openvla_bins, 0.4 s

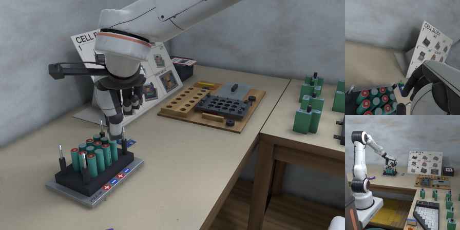R -138 38 745, -2 87 49, -27 -48 83, 7, tips 24 46 154, 25 87 157, 9 61 105, -14 57 93, -30 56 84. Base. Camera 469, 0 -90 -44

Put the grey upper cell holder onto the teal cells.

133 119 130 128 134 130 30 128 122 128 127 134 128 128 128 128 128 128 128 128 128 128 128 128 128
